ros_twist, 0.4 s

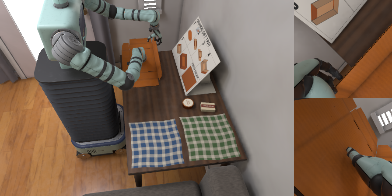R 398 77 3, 22 -16 -96, 13 98 -13, 24, tips 46 87 62, 22 120 82, 3 128 86. L 485 259 59, -47 2 -88, -88 4 47, 45, tips 13 0 101, 13 -79 102, 5 -36 62. Base. Camera 290 -987 1063, 7 60 -79, 99 -13 -1

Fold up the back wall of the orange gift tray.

right_twist: {linear: {x: 0.000, y: 0.000, z: 0.000}, angular: {x: 0.00, y: 0.00, z: 0.00}}
right_gripper: {position: 0.010}
right_thumb: {thumb_x: 0.000, thumb_y: 0.000, thumb_z: 0.000}
right_index: {index_x: 0.003, index_y: 0.008, index_z: -0.011}
right_middle: {middle_x: 0.000, middle_y: 0.000, middle_z: 0.000}
left_twist: {linear: {x: -0.010, y: -0.001, z: 0.005}, angular: {x: 0.00, y: 0.00, z: 0.00}}
left_gripper: {position: 0.045}
left_thumb: {thumb_x: 0.000, thumb_y: 0.000, thumb_z: 0.000}
left_index: {index_x: 0.000, index_y: 0.000, index_z: 0.000}
left_middle: {middle_x: 0.000, middle_y: 0.000, middle_z: 0.000}
cmd_vel: {linear: {x: 0.000, y: 0.000}, angular: {z: 0.000}}
